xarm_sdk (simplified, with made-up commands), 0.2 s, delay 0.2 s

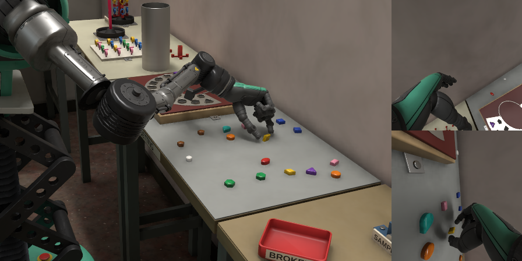R 590 -289 21, 23 -65 -72, 95 31 2, 18, tips 15 24 124, 15 70 125, 6 44 74, -10 40 66, -21 39 60. L 587 119 370, 0 0 -100, -100 0 0, 96, tips 15 12 123, 21 -106 124, 4 -106 125, -13 -107 122, -28 -104 102. Base. Camera -35 -1288 563, 37 83 -42, 92 -39 3
right.set_servo_cartesian([589.6, -288.5, 21.0, 178.5, 43.7, 107.3])
right.set_gripper_position(157)
right.move_thumb(15.4, 23.9, 124.2)
right.move_index(15.4, 69.6, 125.0)
right.move_middle(6.5, 43.8, 74.5)
right.move_ring(-9.8, 40.1, 65.9)
right.move_little(-21.5, 39.3, 59.6)
left.set_servo_cartesian([587.3, 118.7, 370.4, 180.0, 0.0, -90.0])
left.set_gripper_position(850)
left.move_thumb(15.1, 12.0, 123.1)
left.move_index(21.1, -105.7, 124.2)
left.move_middle(4.0, -106.2, 125.3)
left.move_ring(-12.5, -106.9, 121.5)
left.move_little(-28.1, -104.4, 102.2)
base.move(0.0, 0.0, 0.0)

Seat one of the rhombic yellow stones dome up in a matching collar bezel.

right.set_servo_cartesian([591.9, -293.7, 15.1, 178.5, 43.7, 107.3])
right.set_gripper_position(101)
right.move_thumb(15.4, 28.9, 124.2)
right.move_index(15.4, 66.6, 125.0)
right.move_middle(6.4, 43.9, 74.4)
right.move_ring(-9.9, 40.1, 65.6)
right.move_little(-21.3, 39.3, 59.6)
left.set_servo_cartesian([587.2, 118.7, 370.5, 180.0, 0.0, -90.0])
